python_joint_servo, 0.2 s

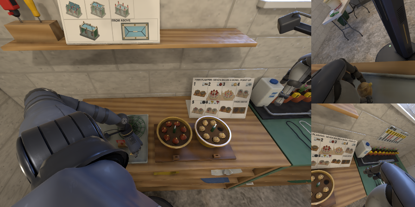R joints 98 20 -70 97 -116 102 -111, 553 -27 539, 0 0 -100, 100 0 0, 96, tips 15 -12 123, 21 106 124, 4 106 125, -13 107 122, -28 104 102. L joints -14 74 -37 104 -77 45 79, 226 341 49, -1 4 -100, 14 99 3, 16, tips 15 -25 124, 16 -68 125, 6 -46 63, -10 -42 56, -22 -42 51. Torso joints 924. Base. Head 43 47. Camera 108 55 775, 49 46 -74, 68 -73 0
right.servo_j([1.710, 0.354, -1.215, 1.698, -2.028, 1.776, -1.931])
right.gripper.move(0.096)
right.move_thumb(0.015, -0.012, 0.123)
right.move_index(0.021, 0.106, 0.124)
right.move_middle(0.004, 0.106, 0.125)
right.move_ring(-0.013, 0.107, 0.122)
right.move_little(-0.028, 0.104, 0.102)
left.servo_j([-0.249, 1.297, -0.640, 1.820, -1.351, 0.784, 1.385])
left.gripper.move(0.016)
left.move_thumb(0.015, -0.025, 0.124)
left.move_index(0.016, -0.068, 0.125)
left.move_middle(0.006, -0.046, 0.063)
left.move_ring(-0.010, -0.042, 0.056)
left.move_little(-0.022, -0.042, 0.051)
torso.move(0.924)
base.move(0.000, 0.000, 0.000)
head.move(0.753, 0.826)

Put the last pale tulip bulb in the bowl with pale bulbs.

left.servo_j([-0.371, 1.348, -0.600, 1.831, -1.201, 0.584, 1.401])
left.gripper.move(0.001)
left.move_thumb(0.016, -0.037, 0.121)
left.move_index(0.016, -0.057, 0.123)
left.move_middle(0.006, -0.045, 0.063)
left.move_ring(-0.010, -0.043, 0.056)
left.move_little(-0.021, -0.042, 0.051)
